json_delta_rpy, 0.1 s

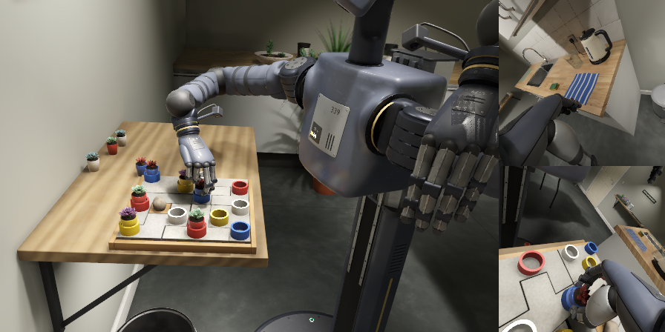R 364 -159 926, 3 1 -100, -23 97 0, 30, tips 15 23 125, 24 68 126, 7 68 126, -10 42 58, -22 41 53. L 230 399 1190, 0 0 -100, -87 -50 0, 96, tips 15 12 123, 21 -106 124, 4 -106 125, -13 -107 122, -28 -104 102. Camera 591 691 1410, -35 -83 -43, -93 36 6

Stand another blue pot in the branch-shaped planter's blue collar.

{"right": {"grip": 0.36, "thumb": {"thumb_x": -0.1, "thumb_y": -1.5, "thumb_z": 0.1}, "index": {"index_x": 0.0, "index_y": 1.7, "index_z": 0.1}, "middle": {"middle_x": 0.0, "middle_y": 1.7, "middle_z": 0.1}}}
